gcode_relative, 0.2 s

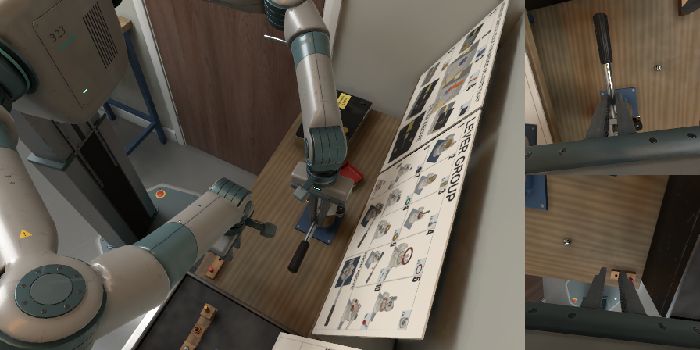R 496 -211 94, -6 1 -100, -20 -98 0, 24. L 681 -84 127, 9 -9 -99, -97 20 -10, 13. Base. Camera 661 -497 903, -16 54 -83, 96 29 0

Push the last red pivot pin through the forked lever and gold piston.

T1 G91 G1 X-14.0 Y-23.8 Z-9.0 A1.7 B7.7 C0.2 S24.3
T2 G91 G1 X0.0 Y0.0 Z0.0 A0.0 B0.0 C0.0 S0.0
